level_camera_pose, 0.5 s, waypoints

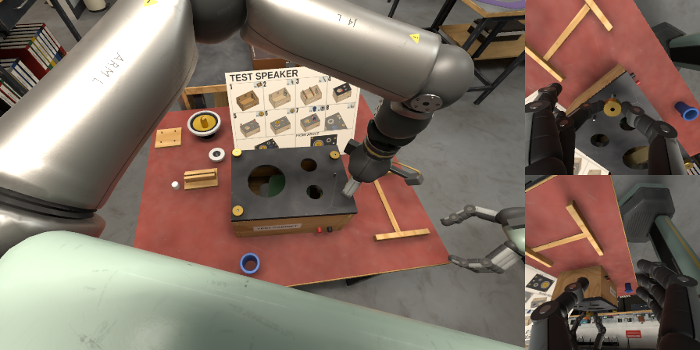R 428 510 147, -57 82 7, -12 0 -99, 70, tips 0 -45 145, 23 44 147, 0 43 147, -23 43 147. L 213 482 269, 0 100 0, -63 0 -77, 20, tips 0 20 144, 23 -79 144, 0 -18 146, -23 -79 145. Base. Camera 1473, 0 85 53, 100 0 0
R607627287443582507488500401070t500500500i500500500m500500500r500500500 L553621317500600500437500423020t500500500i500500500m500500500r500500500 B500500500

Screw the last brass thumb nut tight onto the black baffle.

R607627287443582507488501401071r500501500 L553624317500600501437500423006t500481492m500528486
